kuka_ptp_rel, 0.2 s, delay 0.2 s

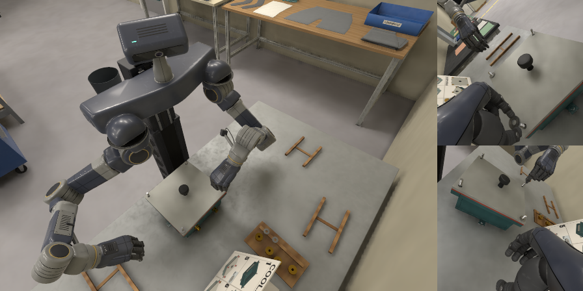R joints 107 71 -69 95 110 -109 -80, 266 -436 142, 0 -1 -100, 26 97 -1, 40, tips 15 19 124, 21 74 126, 4 74 125, -13 75 122, -28 76 109. L joints 9 50 -48 109 71 -100 -23, 325 -52 148, 0 0 -100, 18 98 0, 8, tips 16 -30 124, 16 -62 126, 6 -45 65, -10 -42 57, -22 -41 52. Torso joints 571. Base. Camera 654 -360 916, -47 45 -76, 73 68 -5

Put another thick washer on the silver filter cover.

R: GRIP(39.8)
L: PTP_REL {A1 0.21, A2 -0.58, A3 -0.38, A4 -0.10, A5 -0.49, A6 0.32, A7 -0.53}
L: GRIP(0.0)
